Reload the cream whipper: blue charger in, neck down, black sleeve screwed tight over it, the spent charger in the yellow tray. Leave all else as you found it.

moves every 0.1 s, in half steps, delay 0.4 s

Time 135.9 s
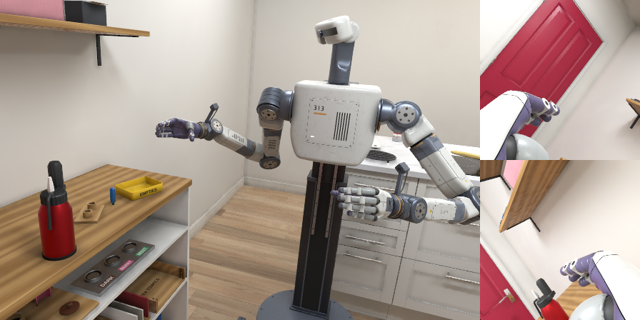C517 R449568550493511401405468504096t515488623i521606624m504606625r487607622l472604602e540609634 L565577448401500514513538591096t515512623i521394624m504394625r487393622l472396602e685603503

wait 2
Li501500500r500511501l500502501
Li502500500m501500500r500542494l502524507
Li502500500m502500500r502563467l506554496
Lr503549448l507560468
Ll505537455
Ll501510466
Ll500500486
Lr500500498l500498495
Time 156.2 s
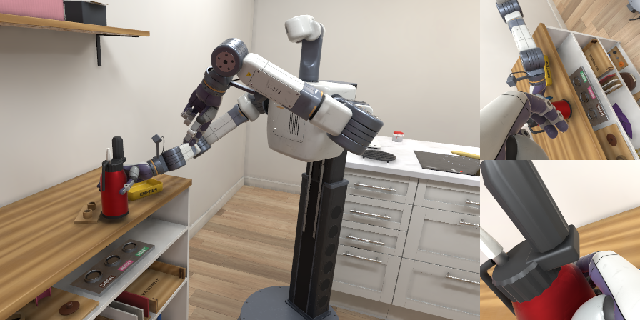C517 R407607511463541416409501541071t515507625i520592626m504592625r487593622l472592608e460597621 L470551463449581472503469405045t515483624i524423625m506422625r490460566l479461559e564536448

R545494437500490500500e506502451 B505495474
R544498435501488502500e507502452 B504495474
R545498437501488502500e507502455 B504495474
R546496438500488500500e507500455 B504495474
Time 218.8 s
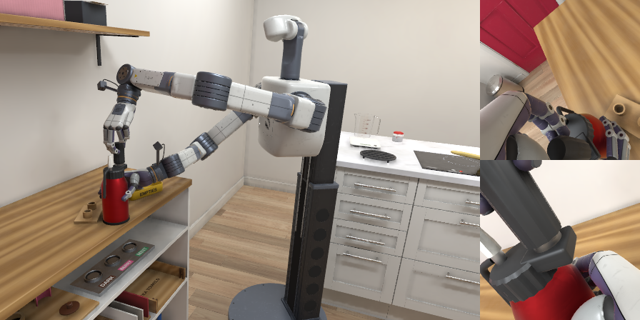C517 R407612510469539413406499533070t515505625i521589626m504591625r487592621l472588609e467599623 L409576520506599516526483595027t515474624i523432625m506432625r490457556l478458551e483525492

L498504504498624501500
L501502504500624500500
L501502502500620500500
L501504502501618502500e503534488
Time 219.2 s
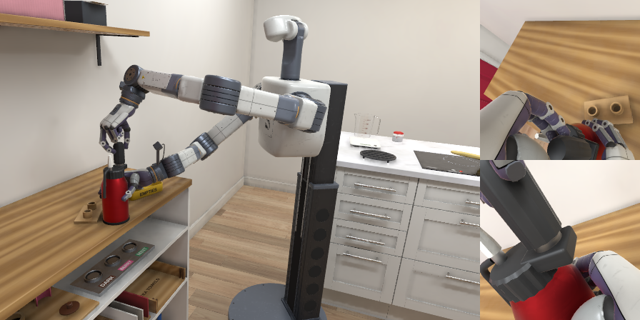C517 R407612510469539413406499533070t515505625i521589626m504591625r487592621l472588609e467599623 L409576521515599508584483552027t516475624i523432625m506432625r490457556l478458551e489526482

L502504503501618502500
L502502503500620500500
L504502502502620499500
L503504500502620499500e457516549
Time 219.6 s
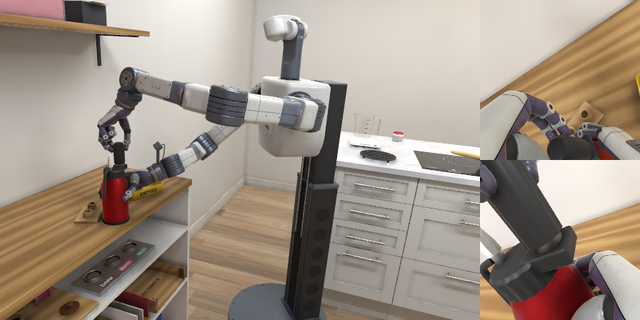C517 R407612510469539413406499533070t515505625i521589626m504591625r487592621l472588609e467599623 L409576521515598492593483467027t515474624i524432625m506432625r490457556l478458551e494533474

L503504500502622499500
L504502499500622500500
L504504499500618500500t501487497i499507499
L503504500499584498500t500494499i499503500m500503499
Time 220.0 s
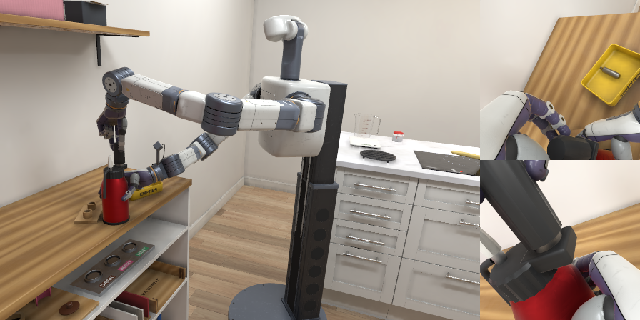C517 R407612510469539413406499533070t515505625i521589626m504591625r487592621l472588609e467599623 L409576521505599484541483410027t515474624i524432625m506432625r490457556l478458551e489538479

L503502500499542498500t500501500i500499500m500499500
L502502499t500502500i500497500m500497500
Rt502551487m501484498r501491501l500499500 L500502497499498498500t500504500i500495500m500495500
L497502500499470498500m500496500
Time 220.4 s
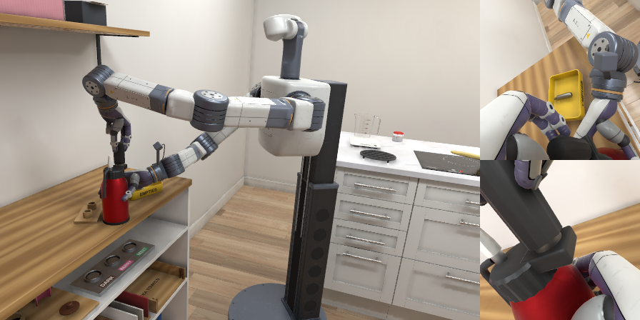C517 R407612510469539413406499533070t515505625i521589626m504591625r487592621l472588609e467599623 L409576521492599485470484406027t514475624i524432625m506432625r490457556l478458551e480538494

L496500501498430501500t500503500m500497500r500501502l500501501e534506438
Rl500497501 L497500500498396501500t501502500i500498500m500498500l500500503
L500500497500382500500t501502500r500500505l500501504e551498415
L497498500502376499500r500501504l501502506
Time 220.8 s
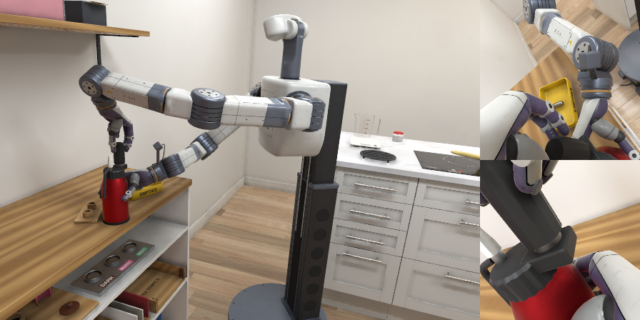C517 R407612510469539413406499533070t515505625i521589626m504591625r488592622l472588609e467599623 L410576521493599485467484407035t514478624i524428625m506428625r490457556l478458551e479537496

Ri500474498r501492500l500499500 L496498501500374500500i500499500r500502506
L496500501500378500500r500501505l500500502e536472461
L496498498500380500500l500500502
L498500497502380499500r500500502
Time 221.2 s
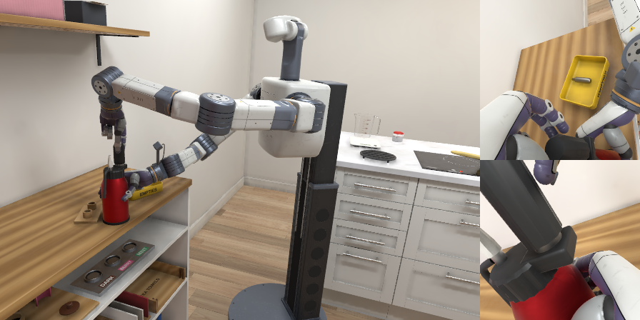C517 R407612510469539413406499533070t515505625i521589626m504591625r488592622l472588609e467599623 L409576520506598483542482411040t515481624i524426625m506425625r490458560l478459555e489538480

Rt502550488i499475498l500498501 L498498497502378499500l501501502e502462506
L498500497502378499500
L498500497502376499500
Rt502549488l500499500 L500500497502376499500e472472543
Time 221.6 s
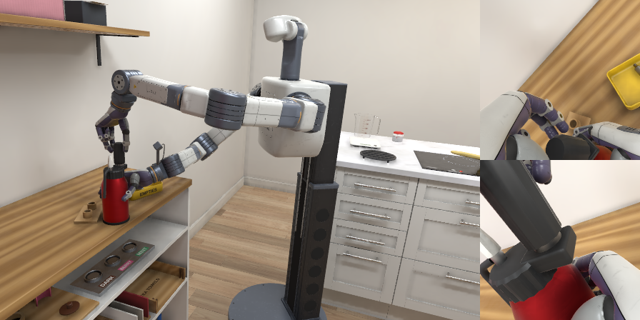C517 R407612510469539413406500533070t515505625i521589626m504591625r488592622l472589609e467600623 L409576520517598491590481460041t515481624i524425625m506425625r490460565l478460558e493534475

L500500497502374499500
L502500499502378499500
L502500499502384499500i500501500e462492560
Rt502548489i500476498m500485498l500497501 L503500498500412497500t500489500i500511500m500511500
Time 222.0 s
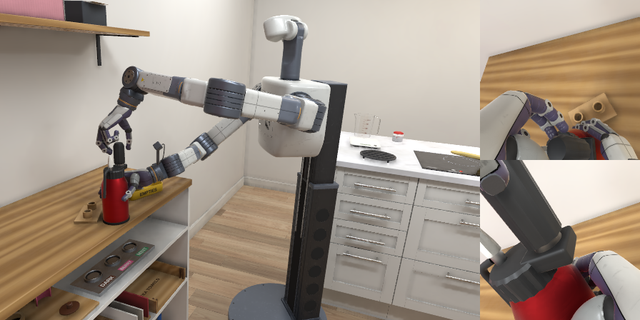C517 R407612510469539413406500533070t515505625i521589626m504591625r488592622l472589609e467599623 L409576520518598507591480537041t515481624i524425625m506425625r490460566l479461560e492527477

L502500499499452498500
Lt500499500i500501500m501500500
Rt501546490i499478498r500492500l500499500 Lt501495498i499499499m500498499r500500499l500500499
Rm500486498 Lt502488497i499502499m500502498r500500497l500500497
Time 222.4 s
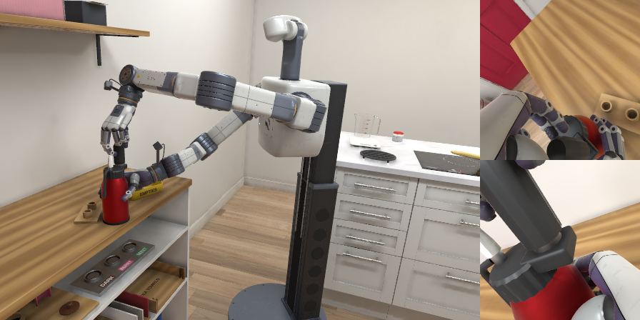C517 R407612510469539413406500533070t515505624i521589626m504591625r488592622l472589609e467599623 L409576520507598519537480591040t515481624i524426625m506426625r490460566l479461560e486524487

Rt501545491i499478499l501499500 Lt501485496i499505498m499505498l501500497
Rt501544491i499479499l501498501 L500500500502526499500i499506499r500500497
L497500500502568499500t501485497i499508499m500506499r500500497l501499498
L497500500500604500500l500500498e532504446
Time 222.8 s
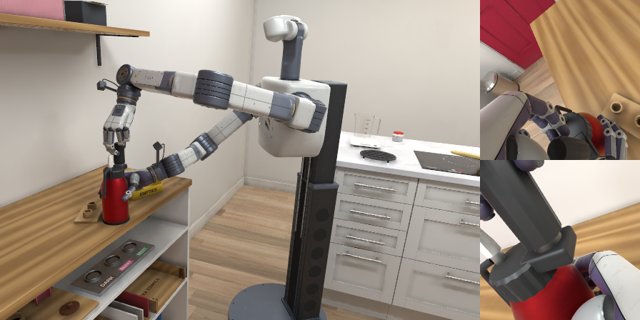C517 R407612510470539413406500533070t515505624i521589625m504591625r488592622l472589609e467599623 L409576520505598520525480595029t515475624i523431625m506431624r490460565l479461559e484524491

Rt501543492i500479499l500501500 L496500501500618500500r500500497l500500498
L497500502500624500500i499507498r500500497l500500498e535514447
L498502504500626500500t500485496m500506498l500499498
L499502506501626502500
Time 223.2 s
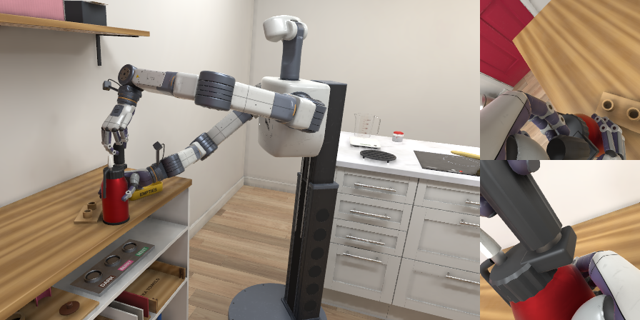C517 R407612510470539413406499533070t515505624i521589625m504591625r487592622l473589609e467599623 L409576520511598518550479584028t515474624i523432625m506432624r490460561l479460556e486525488

L501500504503624500500r500499498l500499498e514530475
L501500504502626499500
L501500504500624500500
L501502504500624500500i499508498r499499499l500499499
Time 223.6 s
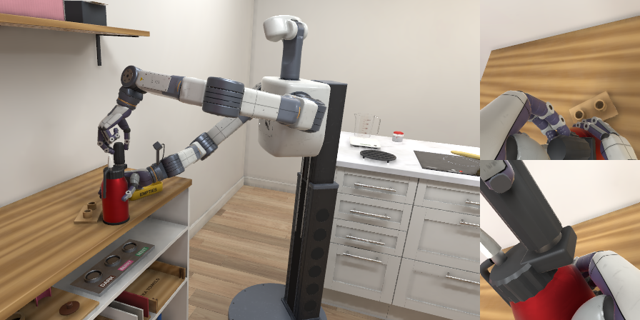C517 R407612510470539413406500533070t515505624i521589625m504591625r487592622l473589609e467599623 L409576520521598501597479512028t516474624i523431625m506432625r490460558l479460553e492529477

L502502503502624499500
L504500502502626499500e458514551
L504500502500624500500t499486496r500498499
L506502501500622500500
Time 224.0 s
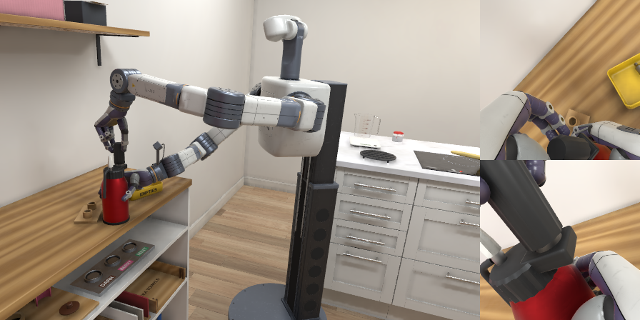C517 R407612510469539413406500533070t515505624i521589625m504591625r487592622l473589609e467599623 L409576521516598486575479437028t516474624i523431625m506431625r490459557l478459551e491535477

L506502501500620500500
L503500500499588498500t500493499i500504499m500503499r500501500
Lt501500500i500499500m500499500
Lt501502500i500497500m500497500
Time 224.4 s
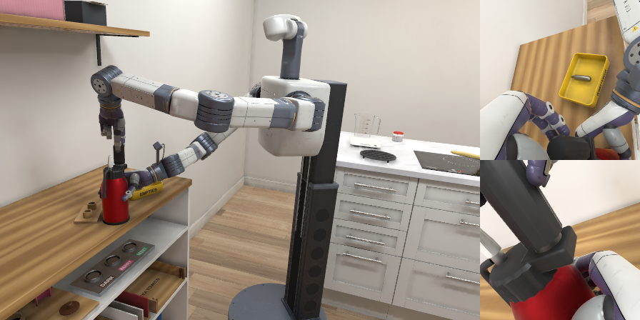C517 R407612510469539413406500533070t515505624i521589625m504591625r488592622l473589609e467599623 L409576521500598479503479402027t515474624i523431625m506431625r490457556l478458551e483537488

Lt501504500i500495500m500495500
L502500499500500500500t500506500i500495500m500494500r500501502l500501502
L500500500m500496500r500501506l500501503
Lt500503500r500501505l501502506
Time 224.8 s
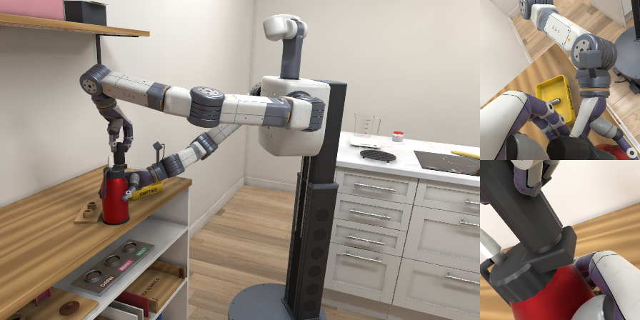C517 R407612510469539413406500533070t515505624i521589625m504591625r488592622l473589609e467599623 L409576521493598480466479408031t515476624i524430625m506430625r490458556l478458551e479537497

L498500501500490500500l500501504
L497500500500454500500r500500502l500500503e520500463
L497500500500416500500r500500502l500500502
L498500497500388500500r500500502
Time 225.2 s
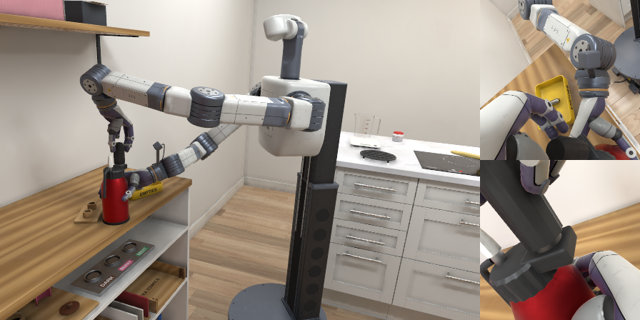C517 R407612510469539413406500533070t515505624i521589625m504591625r488592622l473589609e467599623 L410576521493598481466479408041t515481624i524425625m506425625r490459560l478459553e479537497

L496500498501380502500r500500502
L496500498501376502500r500500502l501500501e544488432
L497500500501378502500r500500502
L497498500501378502500r500500502
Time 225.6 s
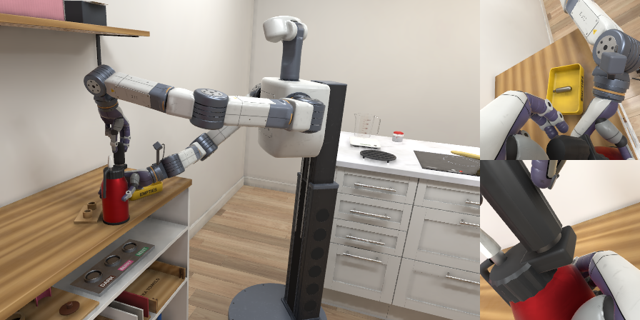C517 R407612510469539413406500533070t515505624i521589625m504591625r488592622l473589609e467600623 L409577521500598479500479402042t515482624i524425625m506424625r490460563l478460558e482537491

L499502498501376502500l500501501e525468477
L498500497501374502500
Rt502543492i499479499m500486499l499500500 L498500497500378500500
L498500497500376500500e489464523
